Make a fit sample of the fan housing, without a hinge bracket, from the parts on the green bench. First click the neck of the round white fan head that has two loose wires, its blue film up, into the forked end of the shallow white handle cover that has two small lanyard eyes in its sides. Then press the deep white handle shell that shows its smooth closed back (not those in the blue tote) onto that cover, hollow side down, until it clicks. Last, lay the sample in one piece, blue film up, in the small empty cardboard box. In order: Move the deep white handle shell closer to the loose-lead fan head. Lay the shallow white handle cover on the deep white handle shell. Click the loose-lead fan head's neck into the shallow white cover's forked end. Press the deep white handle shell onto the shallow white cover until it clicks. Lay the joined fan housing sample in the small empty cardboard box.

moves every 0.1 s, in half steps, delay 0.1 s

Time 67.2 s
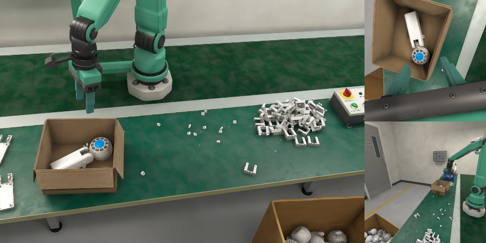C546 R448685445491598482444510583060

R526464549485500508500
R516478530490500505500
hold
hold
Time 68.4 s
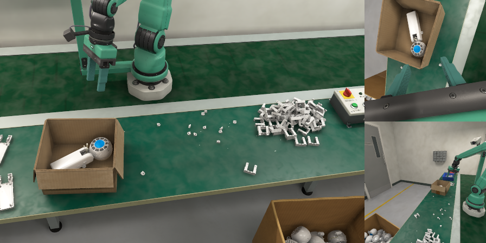C546 R453677455485594471444516581060

done
